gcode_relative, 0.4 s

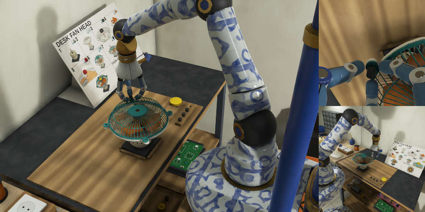R 528 -118 152, 0 1 -100, -68 73 0, 24, tips 0 -20 146, 17 10 147, -17 10 147. Base. Camera -107 801 960, 39 -69 -61, -88 -47 -4

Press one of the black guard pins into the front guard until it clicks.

G91 G1 X0.0 Y0.0 Z0.0 A0.0 B0.0 C0.0 S11.6
M100 (thumb) 0.0 5.8 0.0
M100 (index) -7.1 -4.2 0.1
M100 (middle) 5.8 -2.8 0.1
